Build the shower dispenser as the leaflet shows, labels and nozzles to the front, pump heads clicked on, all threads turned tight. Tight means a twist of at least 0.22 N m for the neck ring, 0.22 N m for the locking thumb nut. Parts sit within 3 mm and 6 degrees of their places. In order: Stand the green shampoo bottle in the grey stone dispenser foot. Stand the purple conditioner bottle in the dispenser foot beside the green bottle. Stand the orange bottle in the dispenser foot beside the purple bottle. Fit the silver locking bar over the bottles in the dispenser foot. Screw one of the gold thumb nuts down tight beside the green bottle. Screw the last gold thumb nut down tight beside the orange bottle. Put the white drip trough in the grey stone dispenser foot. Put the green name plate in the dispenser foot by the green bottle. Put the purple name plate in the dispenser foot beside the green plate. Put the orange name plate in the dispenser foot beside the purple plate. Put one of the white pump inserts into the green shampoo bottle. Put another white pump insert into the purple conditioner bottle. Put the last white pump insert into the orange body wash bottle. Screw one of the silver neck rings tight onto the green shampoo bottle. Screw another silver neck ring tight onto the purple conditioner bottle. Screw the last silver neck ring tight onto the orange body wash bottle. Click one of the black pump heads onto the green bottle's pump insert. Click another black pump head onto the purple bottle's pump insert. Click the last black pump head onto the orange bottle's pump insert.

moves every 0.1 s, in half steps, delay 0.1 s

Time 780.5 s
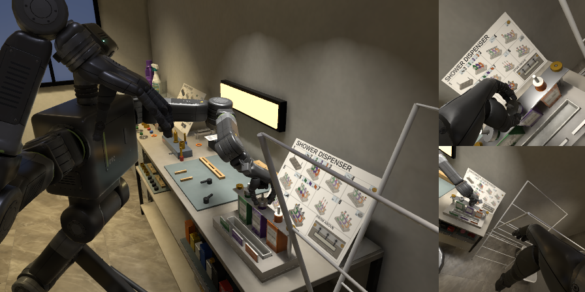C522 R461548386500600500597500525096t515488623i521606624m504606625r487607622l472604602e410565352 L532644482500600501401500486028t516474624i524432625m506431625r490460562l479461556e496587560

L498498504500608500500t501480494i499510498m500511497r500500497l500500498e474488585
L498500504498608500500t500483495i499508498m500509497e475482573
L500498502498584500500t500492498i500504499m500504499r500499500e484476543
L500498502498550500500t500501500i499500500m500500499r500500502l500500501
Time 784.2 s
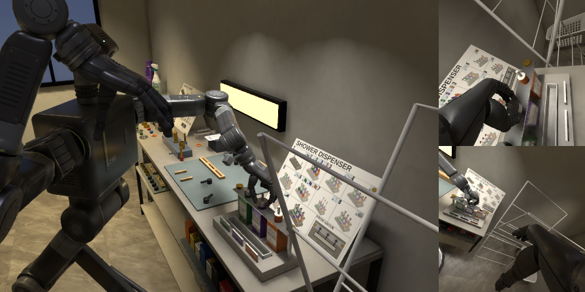C522 R461548386500600500597500525096t515488623i521606624m504606625r487607622l472604602e410565352 L532644483500600500409500541026t519474624i524432625m505432625r490458557l478458551e493584571

L498498502500526500500
L498498502500526500500
L498498500500526500500t496462483
L498498500498528500500
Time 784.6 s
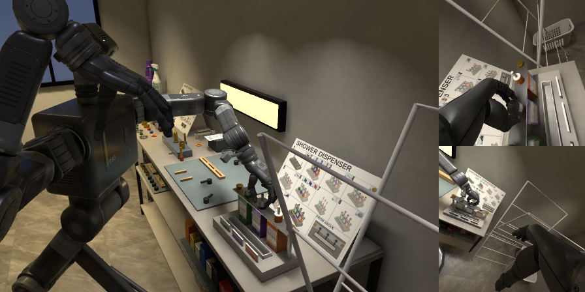C522 R461548386500600500597500525096t515488623i521606624m504606625r487607622l472604602e410565352 L532644483500600501418500557026t521474624i524432625m505434625r490458556l478458551e492583573

L498498502498524500500t493462483r500499500e495490512
hold
L498498502500506500500
Lt492463483m502518492
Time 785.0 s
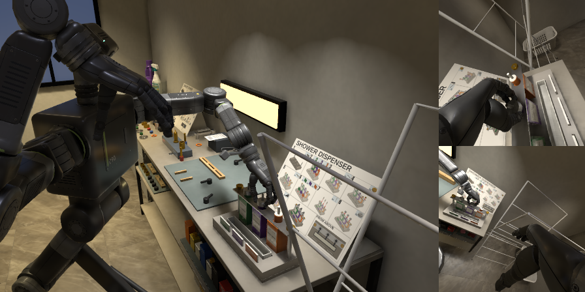C522 R461548386500600500597500525096t515488623i521606624m504606625r487607622l472604602e410565352 L532644483500600500425500566025t521473624i525433625m504433625r490457556l478458551e492582574

L498498502500502500500
L498498502500504500500t491463483
L498498502500512500500
L498498504500516500500t490463483i496519493
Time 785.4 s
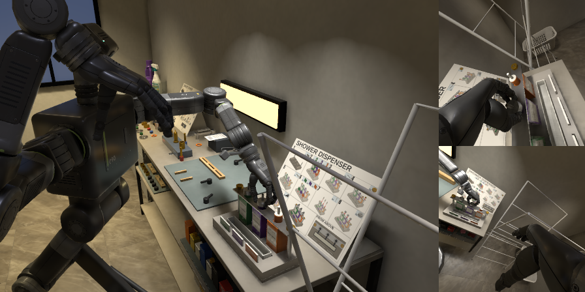C522 R461548386500600500597500525096t515488623i521606624m504606625r487607622l472604602e410565352 L532644483500600500426500568025t521473624i525434625m505433625r490457556l478458551e491582575

hold
hold
Lt488463483
Lt491473490i499514496m500513495
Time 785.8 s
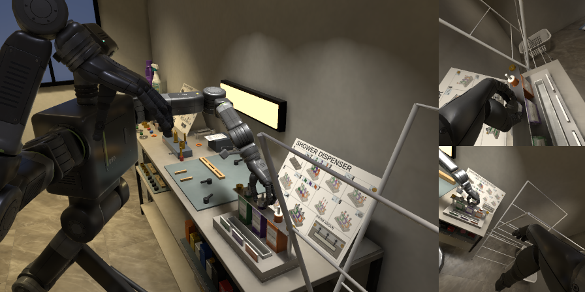C522 R461548386500600500597500525096t515488623i521606624m504606625r487607622l472604602e410565352 L532644483501600500430500571026t521474624i524433625m505432625r490457556l478458551e491582575

Lt497492498i500504499m500504499
Lt500501500i500499500m500499500
Lt500501500i499499500
L500498502t499502500i499498500m500498500
Lt499502500i500498500m500498500
L500498502500502500500t498507500i500494500m500494500r500501502l500501501
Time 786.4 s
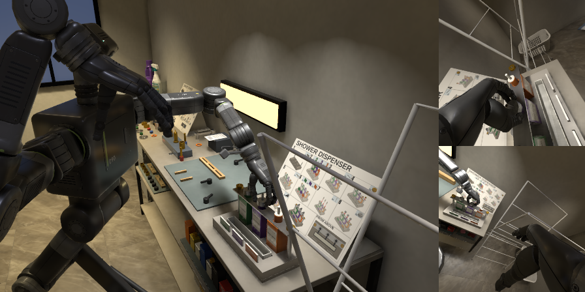C522 R461548386500600500597500525096t515488623i521606624m504606625r487607622l472604602e410565352 L532644483500600500430500572032t522476624i523430626m505429625r490457556l478458551e491582575

Lt495507500i500494500m501493500r500502503l501502503
Lt495504500i500496500m501497500r501503504l501502506
Li500499500r500501506l500501503
Lt498499500l500500502
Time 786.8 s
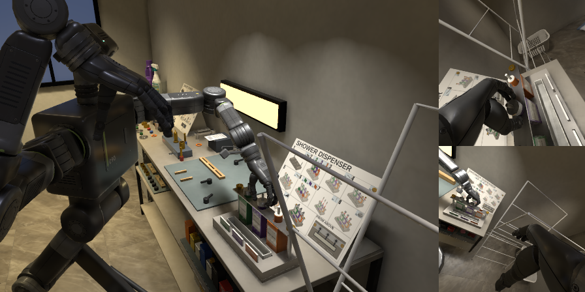C522 R461548386500600500597500525096t515488623i521606624m504606625r487607622l472604602e410565352 L532644483500600500431500572043t516482624i523425626m506424625r490460561l478460556e491582575

Lr500500504l500500502
hold
Lr500500502
Ll500500502
L498492502r500500501
L498470504l501500501
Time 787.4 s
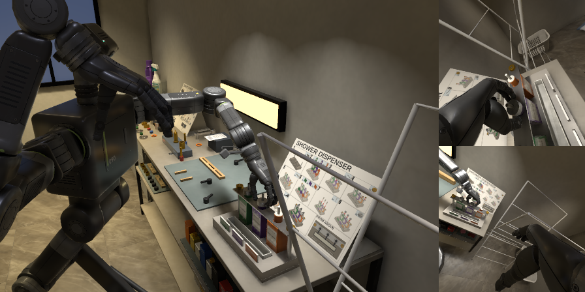C522 R461548386500600500597500525096t515488623i521606624m504606625r487607622l472604602e410565352 L532644483500600500431500572042t516481624i523425626m506425625r490459566l478460559e491582575

L501450514500496500500
L506454550500486500500
L510470587498476500500
L515490607498470498500e457494570
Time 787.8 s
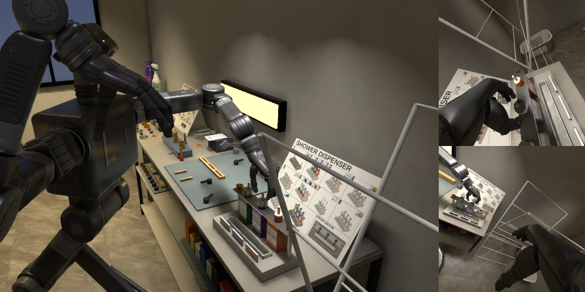C522 R461548386500600500597500525096t515488623i521606624m504606625r487607622l472604602e410565352 L533636490501600500426500567042t516481624i523425626m506425625r490460566l479460559e487578583

L517504615498468498500l500501501e451502572
L515512613498468498500e449504566
L515512613498468498500
L517510611500468498500
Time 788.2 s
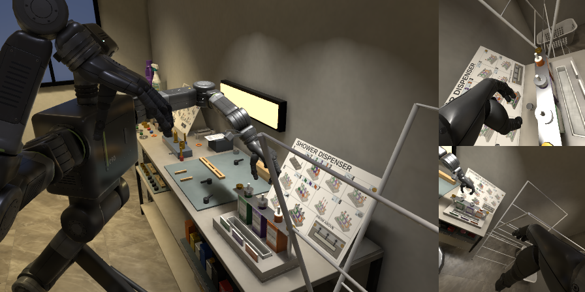C522 R461548386500600500597500525096t515488623i521606624m504606625r487607622l472604602e410565352 L536637513502600499412503548042t516481624i523425626m506425625r490460566l479461560e476579597

L517512613500468500500
L515510613498466500500
L515510611498466498500
L511512611498468498500
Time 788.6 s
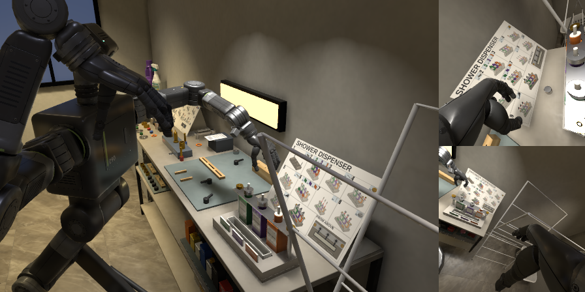C522 R461548386500600500597500525096t515488623i521606624m504606625r487607622l472604602e410565352 L540639537503600498403504525042t516481624i523425626m506425625r490460566l479461560e465581607

L509512611498468498500
L505516612498468498500e451496530
L503516610498468498500
L499516612498466498500
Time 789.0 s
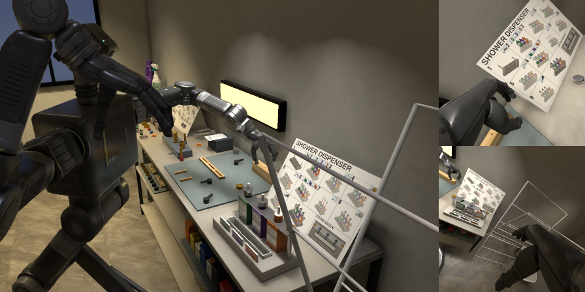C522 R461548386500600500597500525096t515488623i521606624m504606625r487607622l472604602e410565352 L542643561506600497400506502042t516481624i523425626m506425625r490460566l479461560e454581614

L495518610498466500500
L491520612498468500500
L489518608498468498500
L485520609498466498500
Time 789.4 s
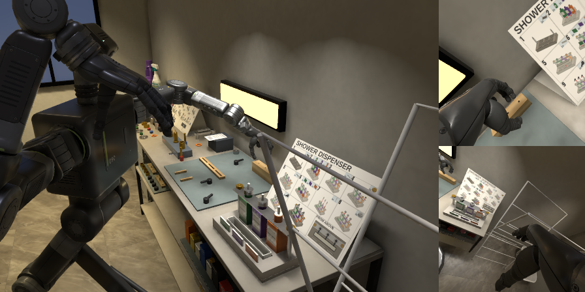C522 R461548387500600500597500525096t515488623i521606624m504606625r487607622l472604602e410565352 L540647585507600497403506478042t516481624i523425626m506425625r490460566l479461560e444581618

L483520607496468498500
L479524607496468500500
L477524607498468500500
L475524605498468500500
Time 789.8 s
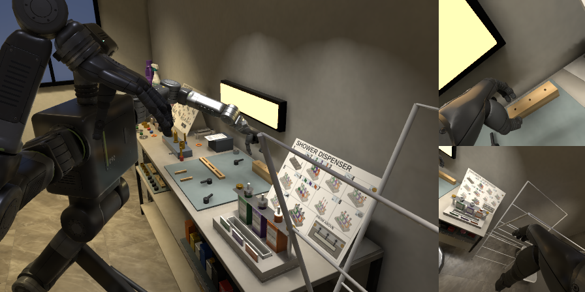C522 R461548387500600500597500525096t515488623i521606624m504606625r487607622l472604602e410565352 L536652608508600496411506454042t516481624i523425626m506425625r490460566l479461560e437581620

L471526605496468500500
L469526603496470500500
L467526603498468500500
L467526603498468498500
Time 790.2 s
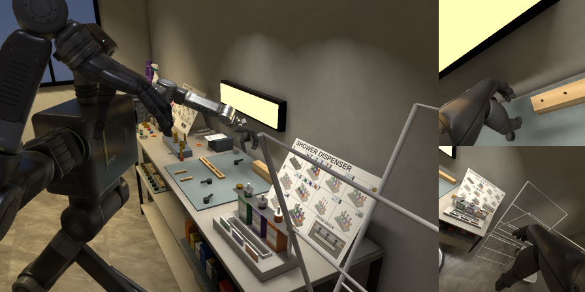C522 R461548387500600500597500525096t515488623i521606624m504606625r487607622l472604602e410565352 L530658631510599495424504435042t516481624i523425626m506425625r490460566l479461560e433581621

L465526602496468498500
L467526603496468500500
L469524601496470500500
L467526601496470500500
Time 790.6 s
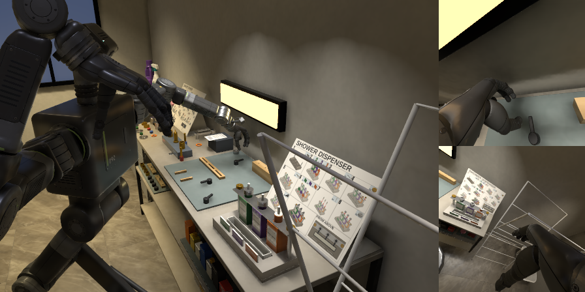C522 R461547387500600500597500525096t515488623i521606624m504606625r487607622l472604602e410565352 L523664653512599494441502419042t516481624i523425626m506425625r490460566l479461560e434581621

L470526593498472500500
L479526569498478500500
L486524545500486500500
L493512522
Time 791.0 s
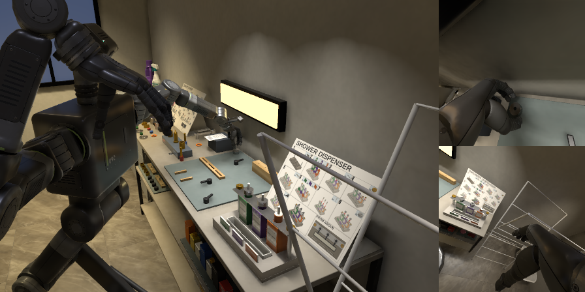C522 R461547387500600500597500525096t515488623i521606624m504606625r487607622l472604602e410565352 L517670671513599494457500410042t516481624i523425626m506425625r490460566l479461560e440584619

hold
L500496498500498500500
hold
hold
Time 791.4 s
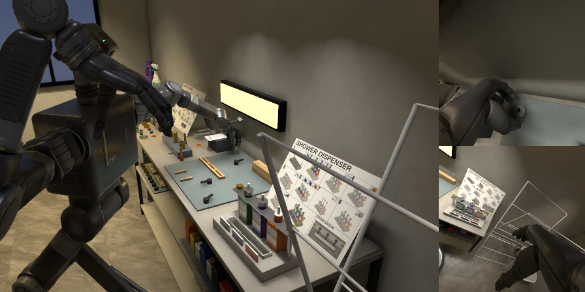C522 R461547387500600500597500525096t515488623i521606624m504606625r487607622l472604602e410565352 L517671672513599494459500409042t516481624i523425626m506425625r490460566l479461560e441584619

hold
L500498498
L500498496
L500498494
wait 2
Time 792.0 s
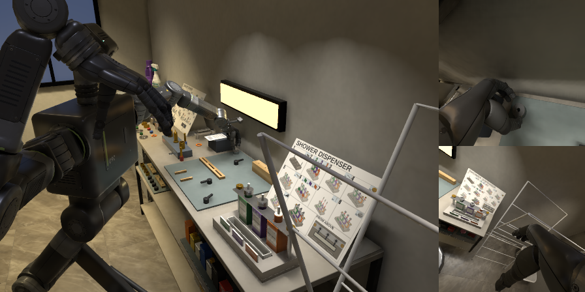C522 R461547387500600500597500525096t515488623i521606624m504606625r487607622l472604602e410565352 L517671672513599494459500409042t516481624i523425626m506425625r490460566l479461560e440584619

L502500498
L502514498
L500528498
L500534498
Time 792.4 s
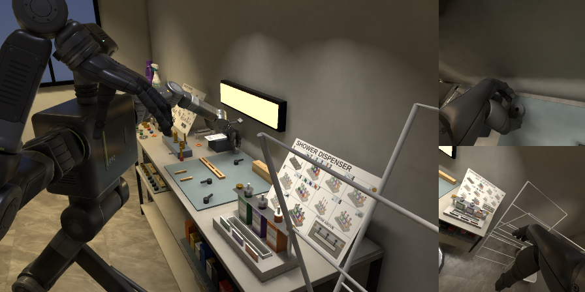C522 R461547387500600500597500525096t515488623i521606624m504606625r487607622l472604602e410565352 L517674672513599494459500409042t516481624i523425626m506425625r490460566l479461560e442585618

L502532498
L500516500502500500500
L500504498
hold
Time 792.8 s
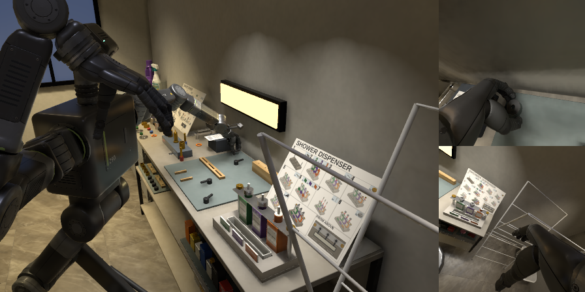C522 R461548387500600500597500525096t515488623i521606624m504606625r487607622l472604602e410565352 L517679672513599495459501409042t516481624i523425626m506425625r490460566l479461560e445588617

L500498498t499497500i500503500m500503500
Lt499495500i500505500m500505500
Li500506500
Lt500496500i500506500m500505500
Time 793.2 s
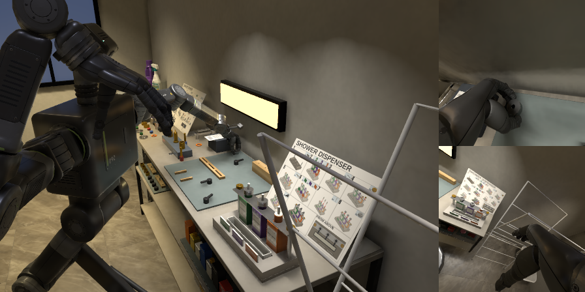C522 R461547387500600500597500525096t515488623i521606624m504606625r487607622l472604602e410565352 L517679672513599495459501409034t515477624i523429626m506428625r490460566l479461560e445588617

Lt500496500m500505500
Lt501492499i500504499m500503499r500500499l500500499
Lt502477493i499511496m500509496r500500497l500500498
Lt504467488i498516495m499514494l501500497
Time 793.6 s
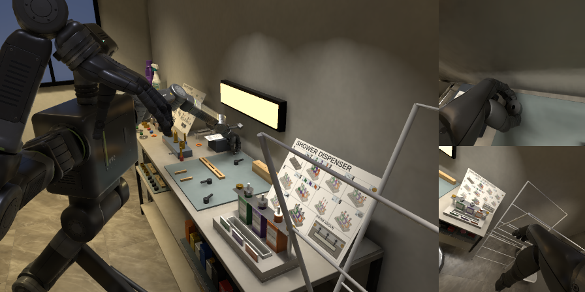C522 R461548387500600500597500525096t515488623i521606624m504606625r487607622l472604602e410565352 L517679672513599495459501409029t515475624i524431625m506431625r490460565l479461559e445588617

L500494498t503473491i498514496m499512496r500500497
L500484498t502480494i498513497m500510497r500500497l501499497
L500472500t502485496i498511498m501508498r500500497
L500468500t501486496i499510498m500507498r500500497l500500498
